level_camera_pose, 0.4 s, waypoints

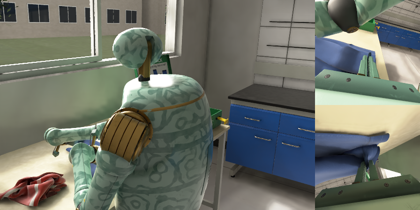R -392 625 1501, 34 44 83, -90 -9 42, 10. L -163 561 1222, 55 31 77, 81 0 -58, 5. Base. Camera 684, 1 27 96, 100 -3 0
R402656625534544583410491542010 L459640556555531577581500442005 B500500500

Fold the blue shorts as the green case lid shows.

R401657625536534587409493541005 L459641555555531577581500442006
